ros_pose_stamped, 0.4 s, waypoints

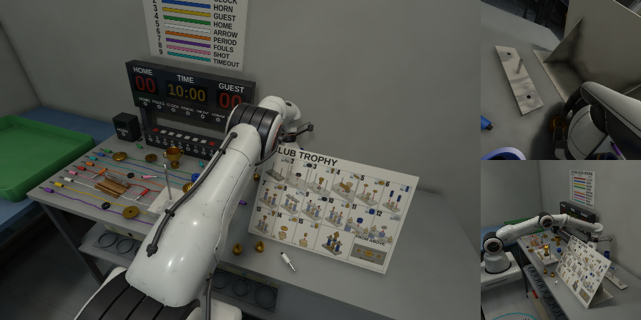R 694 -181 10, 3 2 -100, -86 -50 -4, 13, tips 24 41 155, 25 87 156, 9 62 96, -14 58 85, -31 57 77. Base. Camera 17 -106 634, 77 16 -62, 27 -96 8
pose: {position: {x: 0.6935, y: -0.1806, z: 0.0103}, orientation: {x: -0.867, y: 0.498, z: -0.010, w: 0.016}}
gripper: {position: 0.0127}
thumb: {thumb_x: 0.0243, thumb_y: 0.0408, thumb_z: 0.1546}
index: {index_x: 0.0250, index_y: 0.0872, index_z: 0.1561}
middle: {middle_x: 0.0090, middle_y: 0.0623, middle_z: 0.0956}
ring: {ring_x: -0.0138, ring_y: 0.0579, ring_z: 0.0854}
little: {little_x: -0.0305, little_y: 0.0573, little_z: 0.0774}
base: {forward: 0.0000, left: 0.0000, turn_left: 0.000}

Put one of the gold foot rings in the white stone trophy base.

pose: {position: {x: 0.6942, y: -0.1805, z: 0.0549}, orientation: {x: -0.871, y: 0.490, z: -0.010, w: 0.016}}
gripper: {position: 0.0000}
thumb: {thumb_x: 0.0240, thumb_y: 0.0481, thumb_z: 0.1529}
index: {index_x: 0.0259, index_y: 0.0802, index_z: 0.1534}
middle: {middle_x: 0.0090, middle_y: 0.0633, middle_z: 0.0914}
ring: {ring_x: -0.0148, ring_y: 0.0591, ring_z: 0.0822}
little: {little_x: -0.0306, little_y: 0.0583, little_z: 0.0742}
